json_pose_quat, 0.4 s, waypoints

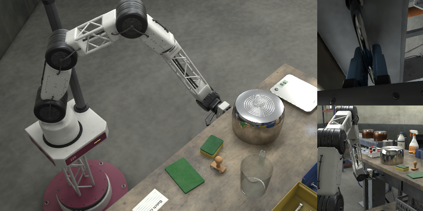R 692 611 798, 99 0 -14, -14 1 -99, 11. Camera 1439 -471 2256, -54 44 -72, 68 73 -7
{"arm": {"position": [0.692, 0.611, 0.798], "rotation": [0.467, -0.532, 0.534, -0.461], "gripper": 0.011}}

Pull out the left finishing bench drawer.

{"arm": {"position": [0.541, 0.611, 0.798], "rotation": [0.463, -0.535, 0.534, -0.463], "gripper": 0.000}}
